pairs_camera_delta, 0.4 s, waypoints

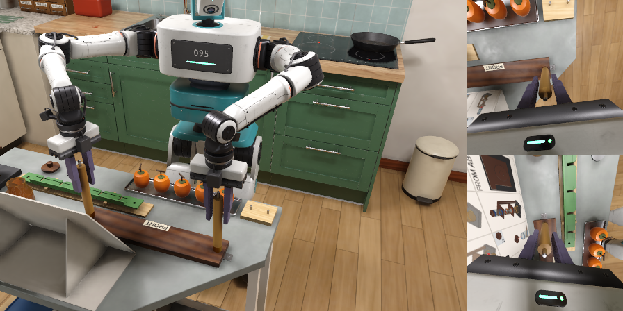R -421 79 1098, -3 85 53, 54 -43 72, 35. L -40 156 1002, -3 85 53, 96 17 -22, 35. Base. Camera 806, 3 -85 -53

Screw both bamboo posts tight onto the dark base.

R: rotation rx=+1.6 ry=-40.6 rz=-25.5 grip=-18 | L: rotation rx=+1.7 ry=-41.4 rz=-25.9 grip=-18 | base forward=+0 left=+0 turn_left=+0.0
